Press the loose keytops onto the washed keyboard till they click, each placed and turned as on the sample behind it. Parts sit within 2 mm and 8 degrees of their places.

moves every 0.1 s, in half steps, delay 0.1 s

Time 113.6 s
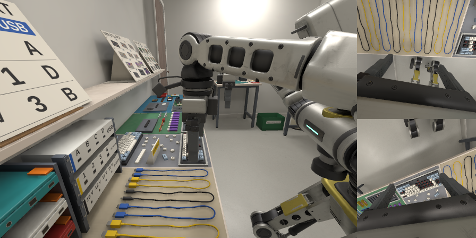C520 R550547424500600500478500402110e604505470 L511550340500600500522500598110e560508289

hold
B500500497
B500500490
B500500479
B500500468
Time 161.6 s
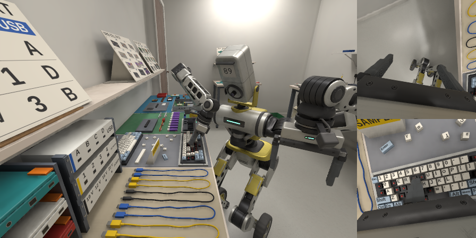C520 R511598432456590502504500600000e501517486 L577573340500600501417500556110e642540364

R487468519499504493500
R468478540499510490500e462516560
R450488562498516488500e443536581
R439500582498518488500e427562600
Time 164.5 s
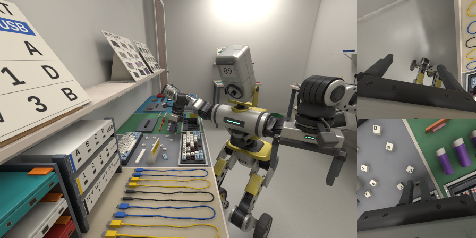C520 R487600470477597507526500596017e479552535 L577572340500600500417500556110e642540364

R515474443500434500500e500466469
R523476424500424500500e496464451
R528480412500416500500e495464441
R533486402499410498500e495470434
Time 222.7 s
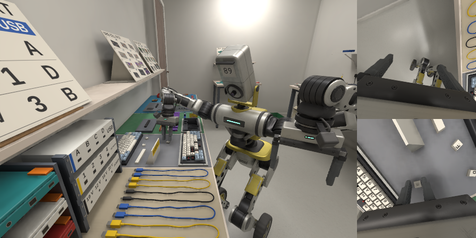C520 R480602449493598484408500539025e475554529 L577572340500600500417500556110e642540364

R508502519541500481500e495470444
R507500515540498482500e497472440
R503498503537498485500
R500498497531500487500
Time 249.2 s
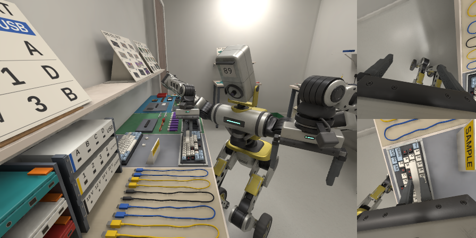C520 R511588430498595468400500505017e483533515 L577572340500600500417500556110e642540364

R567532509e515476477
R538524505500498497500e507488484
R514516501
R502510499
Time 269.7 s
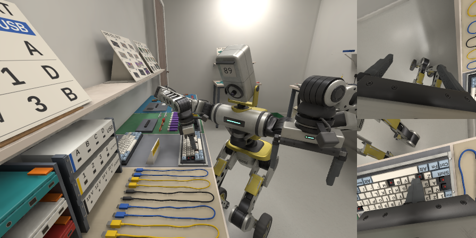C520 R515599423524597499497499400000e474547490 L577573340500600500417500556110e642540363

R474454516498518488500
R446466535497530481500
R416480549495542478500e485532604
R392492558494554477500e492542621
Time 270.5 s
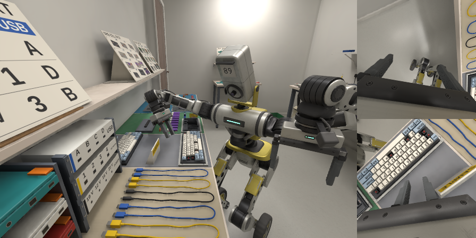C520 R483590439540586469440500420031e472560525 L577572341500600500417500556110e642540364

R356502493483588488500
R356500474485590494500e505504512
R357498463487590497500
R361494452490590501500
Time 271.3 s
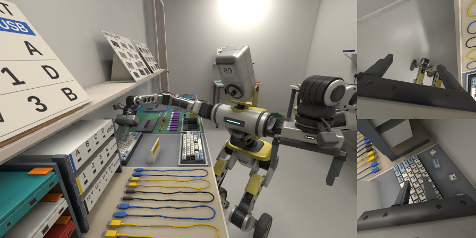C520 R418591426470572438411501545031e470559519 L577572340500600500417500556110e642540364

R409526422497558505500
R431530427498546504500
R453530440498534504500
R478522464498518504500
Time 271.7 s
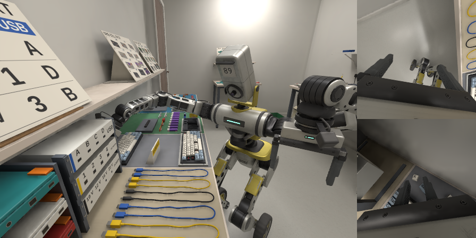C520 R401597413447571453434501575031e469557500 L577572340500600500417500556110e642540364

R494512484
R502504493501500502500
hold
hold
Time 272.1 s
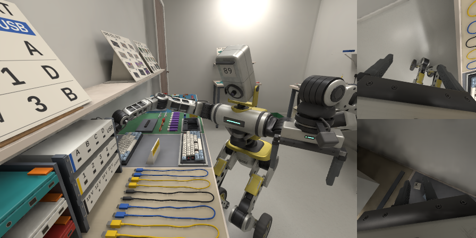C520 R398600408443570457440500580031e469558492 L577572340500600500417500556110e642540364

hold
R497512497500502500500
R496524495500506500500
R497524497
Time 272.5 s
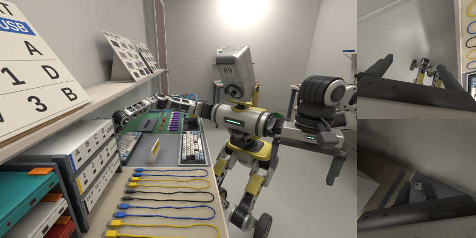C520 R398602408442570458441500581031e469559491 L577572340500600500417500556110e642540364

R499514498
hold
R500502500500500500484
hold
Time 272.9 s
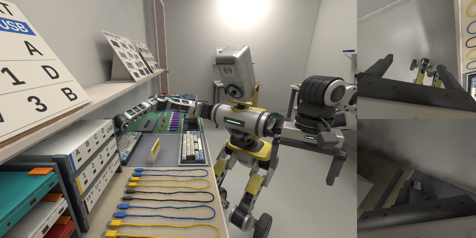C520 R397605408441570459442500582031e469560490 L577572340500600500417500556110e642540364

hold
R500502500500500500497
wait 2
R500500500
R500490500
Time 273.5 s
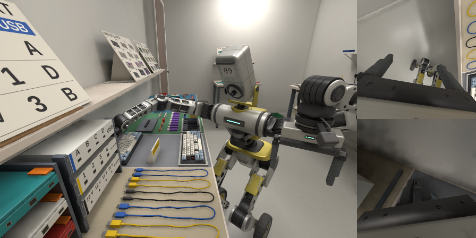C520 R397605408441570459442500582017e469560490 L577572340500600500417500556110e642540364

R503476500
R514460501500502500500
R531450506500506500500
R555448509500508500500
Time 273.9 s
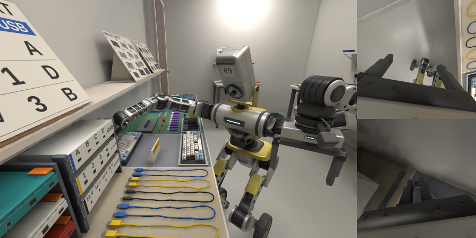C520 R399600408441570459443500582017e469557491 L577572340500600500417500556110e642540364

R577448511500512500500e517448530
R600454511500516500500
R620462510502518499500e516462526
R630470512502518499500e514470514
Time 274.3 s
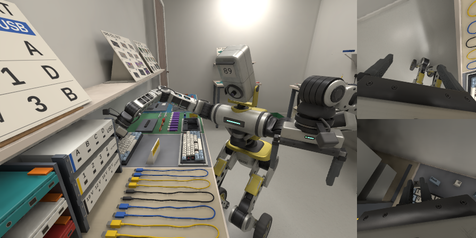C520 R419588410437569466452500588017e473545499 L577572340500600501417500556110e642540364

R632476512499520498500e521462501
R635482510499522498500
R638488510502524499500
R640498511502524499500
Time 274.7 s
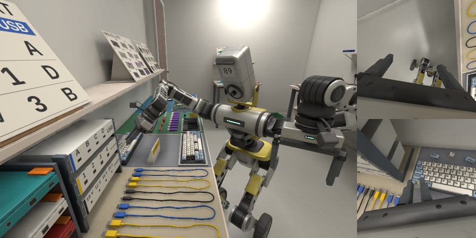C520 R444583412433569474464501593017e477539499 L577572340500600500417500556110e642540364

R640504511502524499500
R638512513502524499500e548456436
R638520513502524499500e562452430
R634524514502522499500e566462427
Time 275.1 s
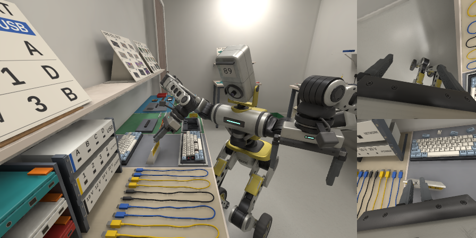C520 R478584416429569488483500599017e489527484 L577572340500600500417500556110e642540364

R628528513500520497500e564476426
R617530512500518497500
R604530512502516499500
R586528509502512499500e557492450
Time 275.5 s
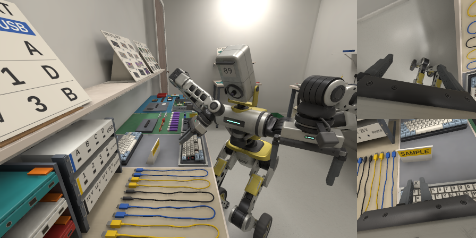C520 R502588418428569497496500600017e500523472 L577572340500600500417500556110e642540364

R565524506500508497500e551492465
R535518505
R511514501
R502510499
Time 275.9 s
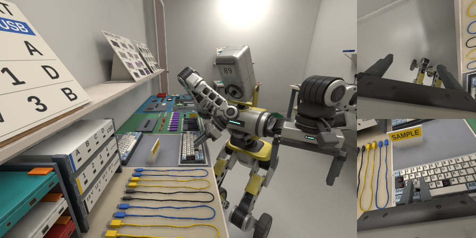C520 R516593420428569502503500600017e510522464 L577572340500600500417500556110e642540364

R500504500
hold
hold
R503502497500476500500
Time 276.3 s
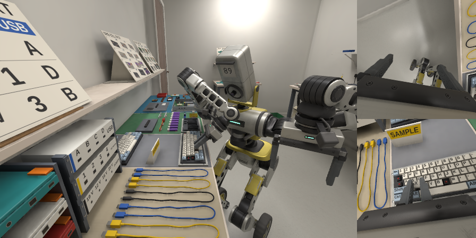C520 R516595420428570502503500600017e510522463 L577572340500600500417500556110e642540364

R505504496500454500500
R503508497500466500500
R502512499500488500500
R502514499
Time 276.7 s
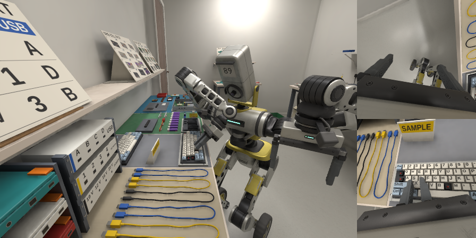C520 R517596419430570486480500598017e507522467 L577572340500600500417500556110e642540364

R500512500
hold
R500502500500500500505
hold
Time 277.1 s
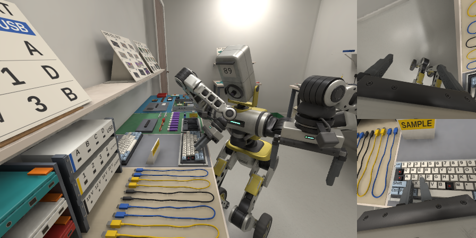C520 R517598419430570486480500598017e507522466 L577572340500600500417500556110e642540364

hold
hold
R498498501
R497490500
R494484499
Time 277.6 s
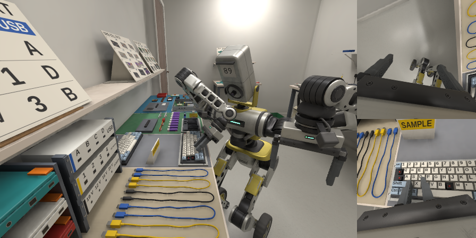C520 R516598420430570486480500598022e507522466 L577572340500600500417500556110e642540364

R494488499
R498496501500500500478
hold
hold
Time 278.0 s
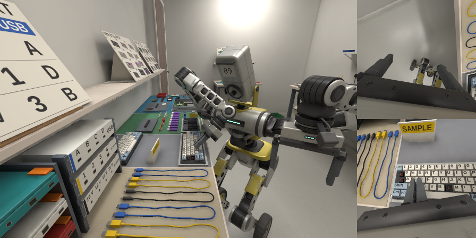C520 R516596420430570486480500598000e506522468 L577572340500600500417500556110e642540364

hold
R500502500
R500510500
R500520500
R500524500
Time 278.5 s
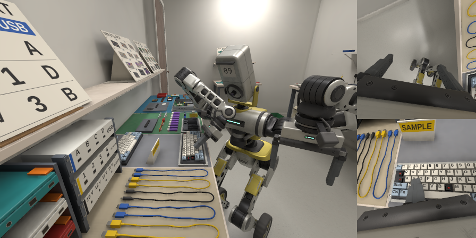C520 R516597420430570486480500598000e506522467 L577572340500600500417500556110e642540364

R500522500
R500522503
hold
hold
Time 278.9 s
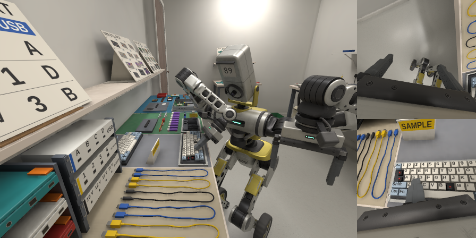C520 R516598419428568485480501598000e507523465 L577572341500600500417500556110e642540364

hold
R498500501
R496480501503500495540
R481460503
R464452507500502500500
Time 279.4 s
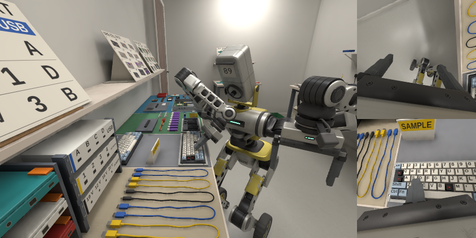C520 R515595420430570486480500598019e505522469 L577572340500600501417500556110e642540364

R431458514500506500500
R400466521500510500500
R381474526500512500500e446512579
R372480528500516500500e449518576
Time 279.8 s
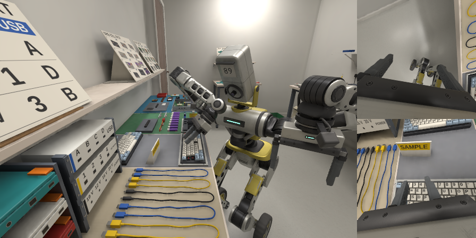C520 R501588423429570489485500599040e497522480 L577572340500600500417500556110e642540364

R367484530500520497500e451526569
R363490533500522497500e456532563
R365496535500522497500e463534552
R366500536500524497500e468534542
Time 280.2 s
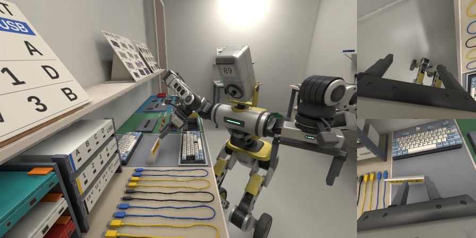C520 R472584429430572499499500600040e486528496 L577572340500600500417500556110e642540364

R367502538499524496500e473532533
R370506538498524494500e469542526
R374512540498522494500e467548517
R378516541499522493500e472544510
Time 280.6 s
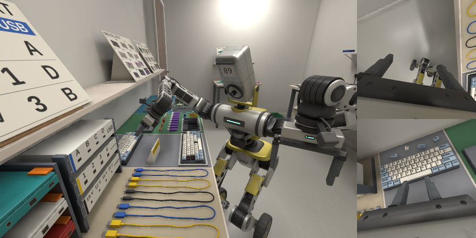C520 R439585439435575512519500598040e477539504 L577572340500600500417500556110e642540364

R387520539499520493500e473546502
R399526538496518493500e476544496
R409532534495516491500
R422538528494512489500
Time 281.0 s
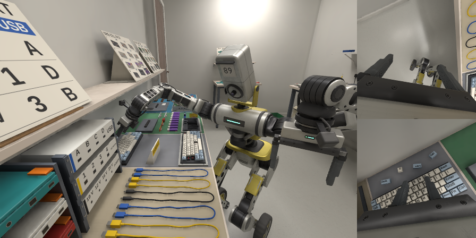C520 R418590447442579520532499595040e473546505 L577572340500600500417500556110e642540364

R440542521495510491500
R456542516496508493500
R477530506
R494514499
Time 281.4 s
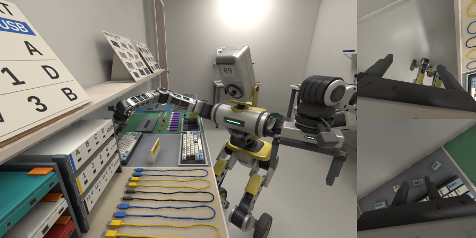C520 R404599453450584522540500592040e470552502 L577572340500600500417500556110e642540364

R502504499
hold
R500500500
hold
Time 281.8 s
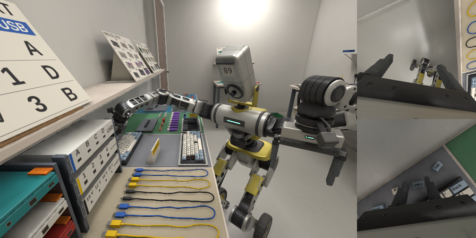C520 R403601453450584521540500592040e470553502 L577572340500600500417500556110e642540364

R500500500500502500500
R498510501500506500500
R497522503500510500500
R497522503
R498514501
